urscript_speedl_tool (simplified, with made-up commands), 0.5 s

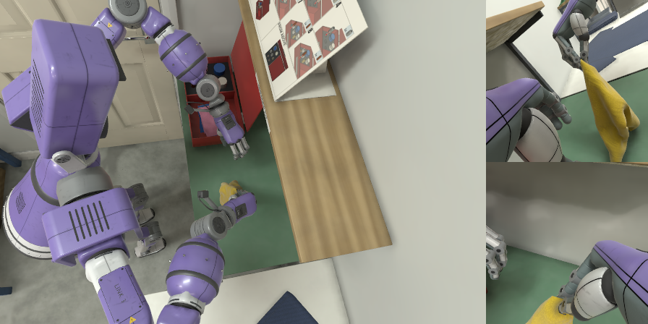R 82 889 231, -6 88 48, 97 -7 23, 0, tips 13 43 124, 22 47 125, 7 51 126, -13 47 121. L 56 910 391, 15 97 -20, -59 25 77, 52, tips 15 -13 124, 21 -80 125, 4 -81 125, -12 -81 122. Base. Camera 1113, 10 93 36, 99 -11 0

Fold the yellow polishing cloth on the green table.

right: speedl(in_tool([0.026, 0.010, -0.105, 0.05, -0.11, -0.03]), a=5)
right: rq_move(255)
right: set_thumb([0.000, 0.000, 0.000])
right: set_index([0.000, 0.000, 0.000])
right: set_middle([0.000, 0.000, 0.000])
right: set_ring([0.000, 0.000, 0.000])
left: speedl(in_tool([0.017, 0.066, -0.028, -0.04, -0.08, -0.30]), a=5)
left: rq_move(115)
left: set_thumb([0.000, 0.000, 0.000])
left: set_index([0.000, 0.000, 0.000])
left: set_middle([0.000, 0.000, 0.000])
left: set_ring([0.000, 0.000, 0.000])
set_base([0.000, 0.000, 0.000])
